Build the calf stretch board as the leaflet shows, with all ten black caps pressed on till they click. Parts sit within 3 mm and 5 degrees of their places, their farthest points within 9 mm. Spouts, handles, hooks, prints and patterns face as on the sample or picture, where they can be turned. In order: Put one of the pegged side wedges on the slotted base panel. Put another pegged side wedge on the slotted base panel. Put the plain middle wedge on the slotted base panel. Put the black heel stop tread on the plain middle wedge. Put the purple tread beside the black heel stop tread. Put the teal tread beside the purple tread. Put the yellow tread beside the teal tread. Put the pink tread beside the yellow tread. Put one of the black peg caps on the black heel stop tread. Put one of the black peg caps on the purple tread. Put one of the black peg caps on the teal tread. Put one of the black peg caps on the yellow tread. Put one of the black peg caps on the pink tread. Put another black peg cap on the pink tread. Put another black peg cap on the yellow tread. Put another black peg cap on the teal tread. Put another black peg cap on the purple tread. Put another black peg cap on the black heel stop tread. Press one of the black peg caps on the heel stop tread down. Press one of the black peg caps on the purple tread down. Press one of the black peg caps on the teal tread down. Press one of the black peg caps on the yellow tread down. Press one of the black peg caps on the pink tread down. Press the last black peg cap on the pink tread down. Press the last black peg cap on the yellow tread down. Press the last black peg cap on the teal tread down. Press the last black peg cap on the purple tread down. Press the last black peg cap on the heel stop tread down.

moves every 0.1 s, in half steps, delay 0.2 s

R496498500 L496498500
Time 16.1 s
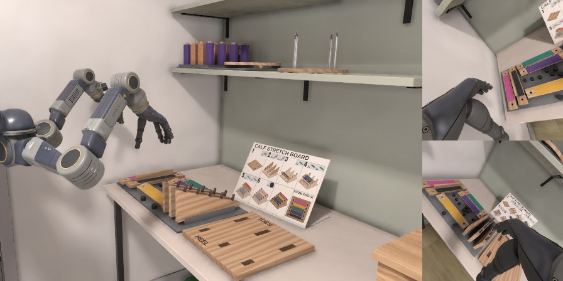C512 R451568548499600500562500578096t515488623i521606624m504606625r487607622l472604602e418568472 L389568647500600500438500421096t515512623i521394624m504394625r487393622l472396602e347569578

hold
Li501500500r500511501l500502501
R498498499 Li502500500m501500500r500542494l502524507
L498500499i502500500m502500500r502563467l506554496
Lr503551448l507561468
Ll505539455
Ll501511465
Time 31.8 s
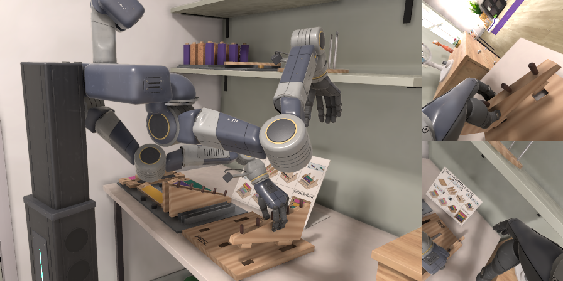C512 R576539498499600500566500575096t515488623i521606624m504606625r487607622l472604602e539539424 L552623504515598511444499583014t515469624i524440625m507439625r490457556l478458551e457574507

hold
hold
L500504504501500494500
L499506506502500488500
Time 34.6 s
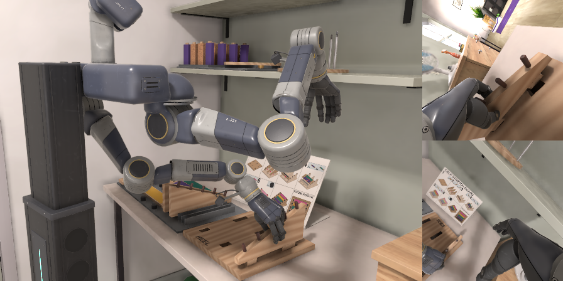C512 R576539498499600500566500575096t515488623i521606624m504606625r487607622l472604602e539539424 L553632505536592515446508584014t514469624i523440626m507440625r490456555l478458551e449584506

L495510506499500506500m499509496
L497502505498500504500
L496494503499500502500
L497486501500498500500
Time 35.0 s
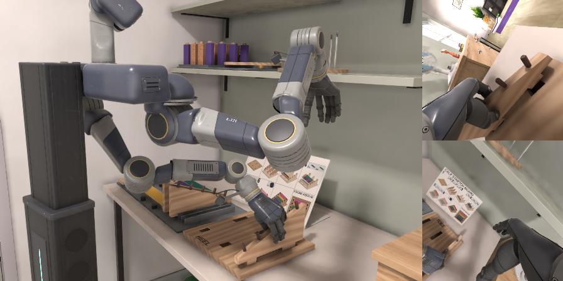C512 R576539498499600500566500575096t515488623i521606624m504606625r487607622l472604602e539539424 L553632505535592515446507584014t514469624i523440626m507440625r490456555l478458551e449584506

L497480496
hold
L496490495
hold
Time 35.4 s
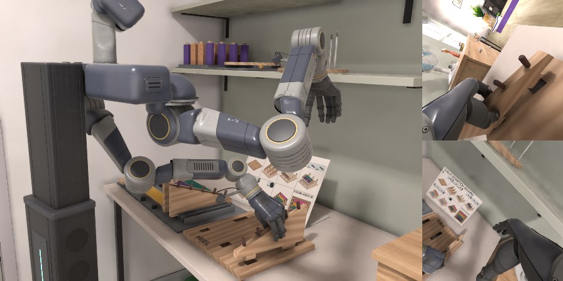C512 R576539498499600500566501576096t515488623i521606624m504606625r487607622l472604602e539539424 L554630506535592516445507583014t514469624i523440626m507440625r490457556l478458551e449584505

hold
hold
hold
L498502504506502492500
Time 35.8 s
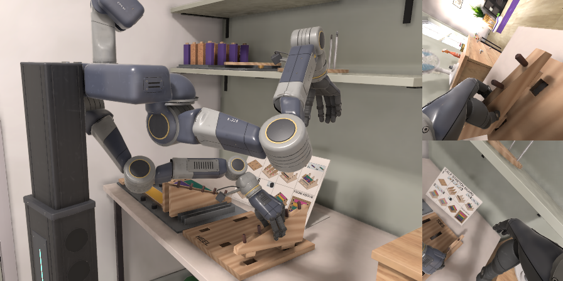C512 R576539498499600500566500575096t515488623i521606624m504606625r487607622l472604602e539539424 L554629505535592515445507583014t514469624i523440626m507440625r490457556l478458551e449583505

L499506506510504485500
L499508506513504484500
L501506507513502484500
L500508504507502490500
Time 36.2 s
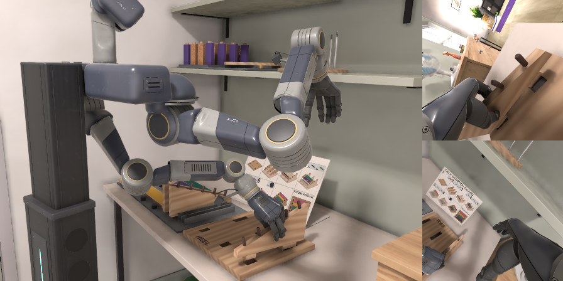C512 R576539498499600500566501575096t515488623i521606624m504606625r487607622l472604602e539539424 L554631506541589519447507585014t514469624i523440626m507440625r490457556l478458551e447585505

L497508501
L497508501
L497512501
L497518501e504498500
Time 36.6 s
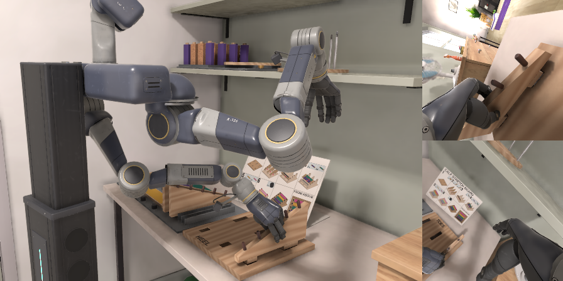C512 R576539498499600500566501575096t515488623i521606624m504606625r487607622l472604602e539539424 L555633507546586522448505585014t514469624i523440626m507440625r490457556l478458551e445588505

L497528501e505498503
L499536502
L497540505t504478493m499510496
L495538504
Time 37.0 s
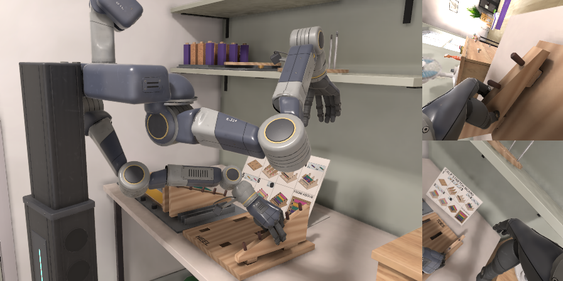C512 R576539498500600500566500575096t515488623i521606624m504606625r487607622l472604602e539539424 L555635507547585523448506585014t513469624i523440625m507440625r490457556l478458551e445587505

L495540504t504477492i499511496
L495542504
L495540504
L493532505
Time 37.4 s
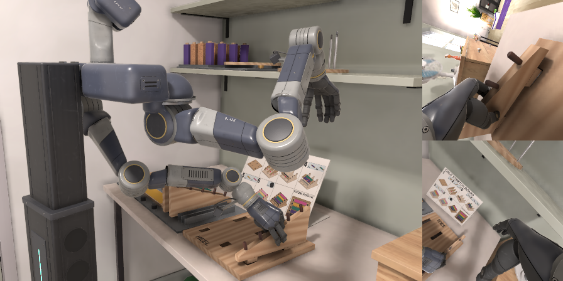C512 R575539498500600500566500575096t515488623i521606624m504606625r487607622l472604602e539539424 L556635507548585523448507585014t513469624i524441625m506440624r490456556l478458551e446587506

L491522504
L489520503
hold
hold
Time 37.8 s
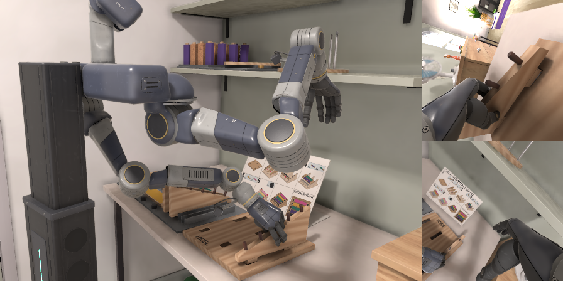C512 R576539498499600500566500575096t515488623i521606624m504606625r487607622l472604602e539539424 L556635507548585523448506585014t513469624i524441625m506440625r490456556l478458551e445588506

hold
L492510503501500503500
L495498502
L495486502500500500500
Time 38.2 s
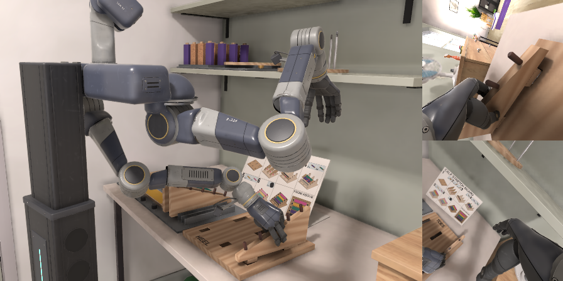C512 R576539498499600500566500575096t515488623i521606624m504606625r487607622l472604602e539539424 L556635507548585523448506585014t513469624i524440625m506440625r490456556l478458551e445588506

L496476500
L496466498499500497500
L499464497t501478492
L498474499502500496500
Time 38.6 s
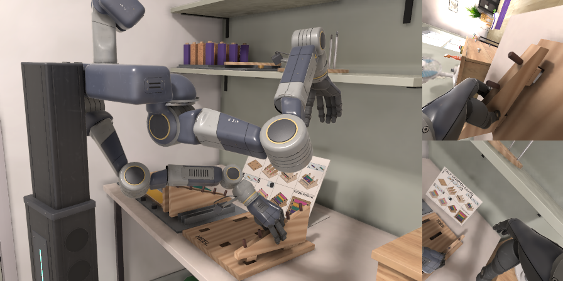C512 R576539498499600500566501575096t515488623i521606624m504606625r487607622l472604602e539539424 L555633507547585522448506585014t515469624i525440625m506440625r490457556l478458551e445588506

Lt500479493i497511496m500509496
hold
hold
hold
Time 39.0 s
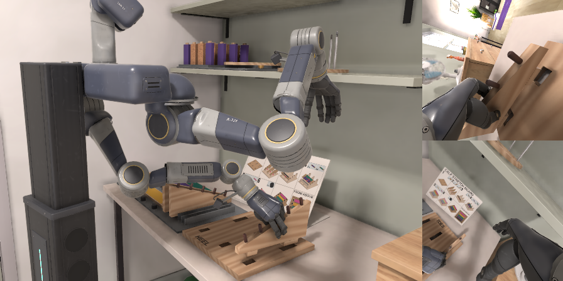C512 R576539498499600500566500575096t515488623i521606624m504606625r487607622l472604602e539539424 L556629507548585523448507585014t515469624i524440625m507440625r490457556l478458551e445587505

Lt500480493m499509496
L493504496502500496500e494502495
L488516494506500489500e477514492
L487520495506500488500e473520495
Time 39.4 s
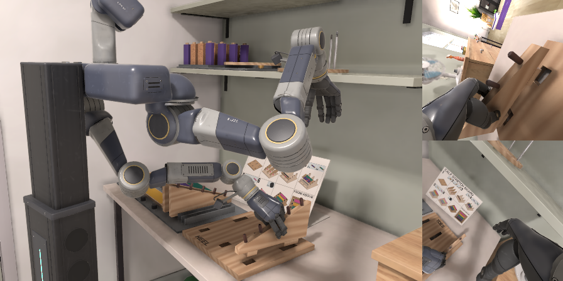C512 R576539498499600500566501575096t515488623i521606624m504606625r487607622l472604602e539539424 L556629507548584523448506585014t515469624i524440625m507440625r490457556l478458551e445587505

L490514497
L496510500
L497512501
L497514501
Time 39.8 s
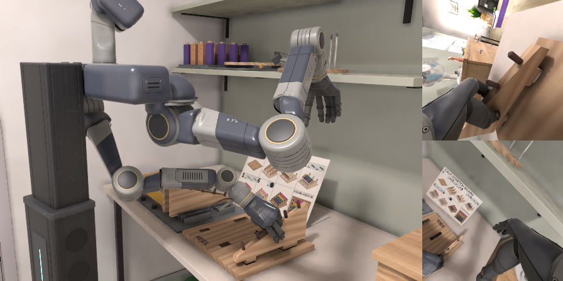C512 R576539498499600500566500575096t515488623i521606624m504606625r487607622l472604602e539539424 L554633507553581526449507586014t515469624i524440625m507440625r490457556l478458551e440591504

L497522501
L499532502500500500500t500479493i499510497m499510496
L497538505
L497542505t503477492i498511496
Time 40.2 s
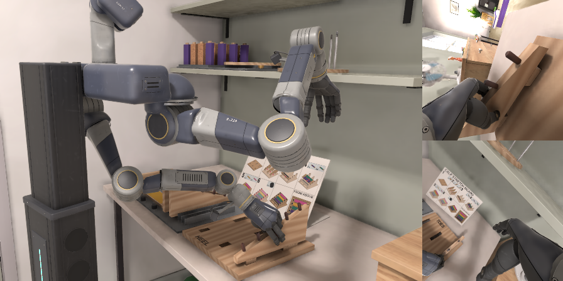C512 R576539498499600500566500575096t515488623i521606624m504606625r487607622l472604602e539539424 L555635507554580526448508585014t514469624i523440625m507440625r490456556l478458551e440591505

L495544504
L494542503
hold
L494538503
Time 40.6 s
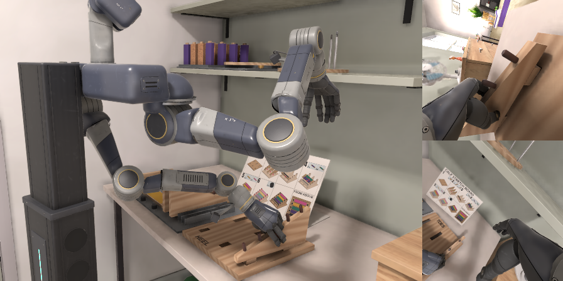C512 R575539498500600500566500575096t515488623i521606624m504606625r487607622l472604602e539539424 L555636507555580525448509585014t514469624i524441625m506440625r490456556l478458551e441591506

L491528504
L489524503
L489522503
hold
hold
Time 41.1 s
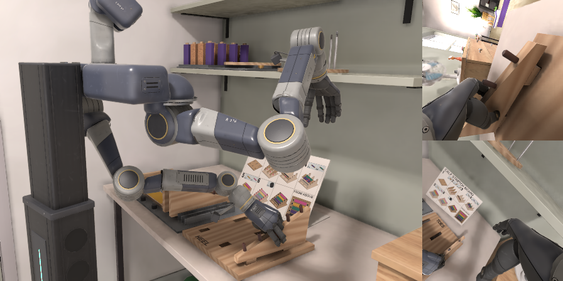C512 R576539498499600500566500575096t515488623i521606624m504606625r487607622l472604602e539539424 L555636507554580525448508585014t514469624i523441625m506440625r490456556l478458551e441591505

L490514502
L493506501
L494496499
L494488499501500498500
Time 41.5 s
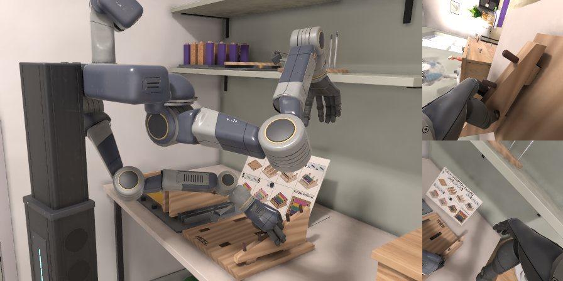C512 R576539498499600500566500575096t515488623i521606624m504606625r487607622l472604602e539539424 L555636507554580525448508585014t514469624i523440625m506439625r490456557l478458551e441591505

L496480500e500494491
L498472499
L499470497t502478492
L498476499
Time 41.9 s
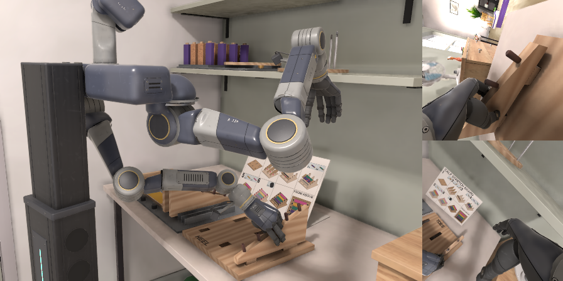C512 R576539498499600500566501575096t515488623i521606624m504606625r487607622l472604602e539539424 L555634507553581525449507586014t515469624i523440625m506440625r490456556l478458551e441591505

L498486499t501479493m499509496
hold
hold
hold
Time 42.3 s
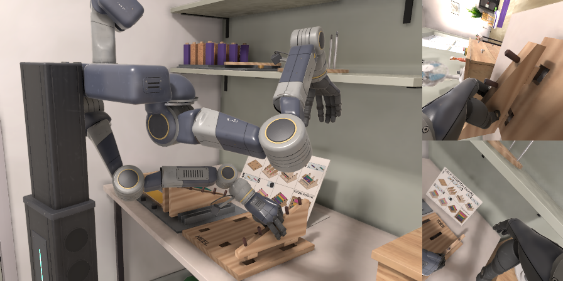C512 R576539498499600500566500575096t515488623i521606624m504606625r487607622l472604602e539539424 L555630507554580525449508585014t515469624i523440625m506440625r490457556l478458551e441590504

L491508500500502496500
L488516501
L490516502
L496510500499502497500
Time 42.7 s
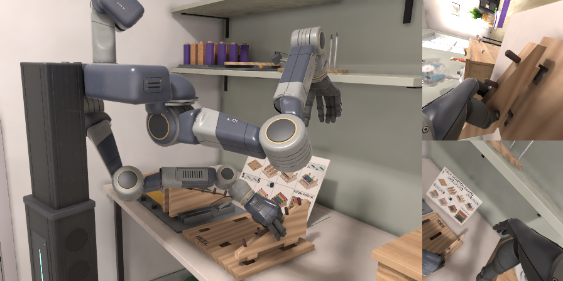C512 R576539498499600500566501575096t515488623i521606624m504606625r487607622l472604602e539539424 L555631507555579525449508586014t515469624i523440625m506440625r490457556l478458551e441590504

L498510499
L498510499
L497512501
L496516500
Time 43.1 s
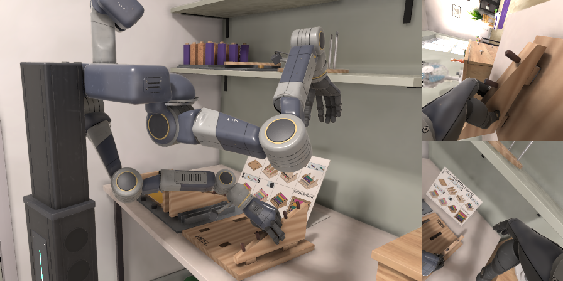C512 R576539498499600500566501575096t515488623i521606624m504606625r487607622l472604602e539539424 L555634507556579524450509586014t515469624i523440625m506440625r490457556l478458551e439592505

L497522501
L497526501
L496526500501500503500
Lt503478493i499510497
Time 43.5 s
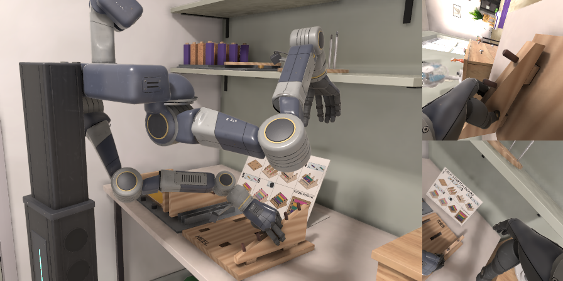C512 R576539498499600500566500575096t515488623i521606624m504606625r487607622l472604602e539539424 L555635507557578524450510586014t514469624i523440625m506440625r490456556l478458551e440592506

hold
hold
L496512500500500500500
L496502500
L494502499501500498500
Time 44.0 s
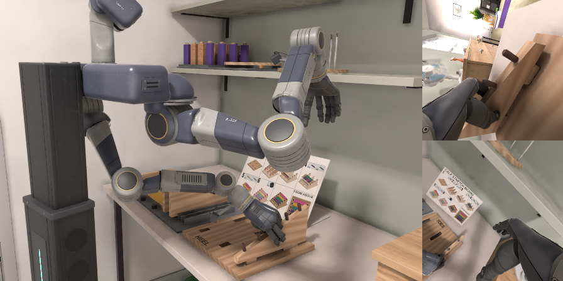C512 R576539498499600500566500575096t515488623i521606624m504606625r487607622l472604602e539539424 L555635507557579524449510586014t514469624i524440625m506440625r490456556l478458551e440592506

L493504501502502496500t502480493m500509496
L493504501502504496500
L490506502502502496500
L491508500502500496500e495502497
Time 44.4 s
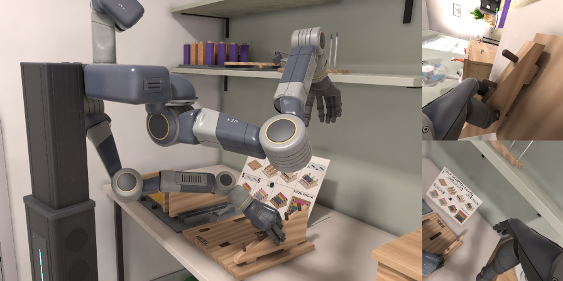C512 R576539498499600500566501575096t515488623i521606624m504606625r487607622l472604602e539539424 L555635507557578524450510586014t515469624i524440626m506439625r490456556l478458551e439593506

L492512498502500496500e495500497
L495516497e497502501
L495518497503500499500
L495520497
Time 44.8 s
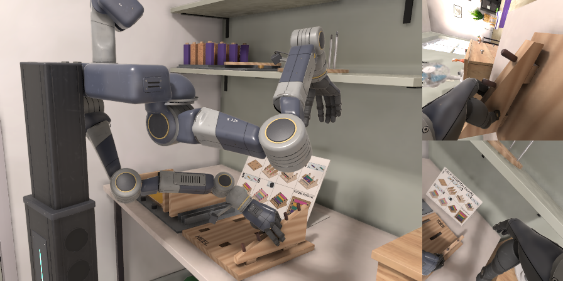C512 R576539498499600500566500575096t515488623i521606624m504606625r487607622l472604602e539539424 L555635507559577524450511586014t515468624i524440626m506439625r490456556l478458551e439593505

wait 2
L496512498500500500500t501490497i499506498m500505498
L496506500t500499500i500500501m500501500
L496504500501500498500t500501500i500498500m500498500
L496502500t500502500i500497500m500497500
